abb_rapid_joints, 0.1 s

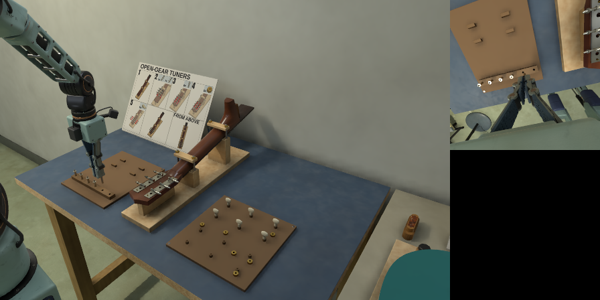R joints -51 32 -14 108 12 41 24, 398 301 90, 1 1 -100, 10 -99 -1, 2. Torso joints 405. Base. Camera -5 -602 672, 64 59 -50, 67 -74 -2
MoveAbsJ [-50.6,31.8,-14.2,108.0,11.7,40.6,23.6], vmax, fine, tool0;
g_MoveTo 2.5;
Set_torso [405.4];
Set_base [0.0,0.0,0.0];

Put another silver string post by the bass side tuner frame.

MoveAbsJ [-47.3,28.6,-15.1,107.2,10.6,44.7,20.5], vmax, fine, tool0;
g_MoveTo 0.0;
Set_base [0.0,0.1,0.0];
